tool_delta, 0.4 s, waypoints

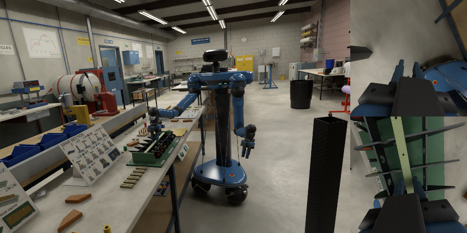R -205 567 1504, -5 98 -17, -96 0 27, 26. L 487 761 1508, -28 94 -20, -57 0 82, 27. Base. Camera 1434, -2 25 97, 100 9 0

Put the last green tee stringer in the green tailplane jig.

R501500491500500500508 L500500501 B500500500
